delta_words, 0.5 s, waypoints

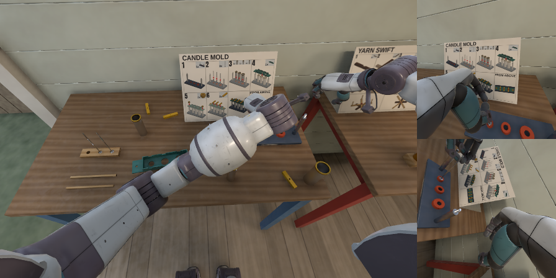R 483 519 570, 31 88 35, -75 0 66, 45, tips 21 25 153, 30 90 155, 6 91 154. L 205 550 496, 33 91 26, 55 4 -84, 0, tips 24 -47 133, 27 -69 135, 9 -55 79. Base. Head -3 55. Camera 694, 0 82 57, 100 0 0

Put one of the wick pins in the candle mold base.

R left 1 tipaway 0t500499500i500500500m500502500 L right 1 up 1 open 5t500506500i499493500m500501508 B500500500 E500500
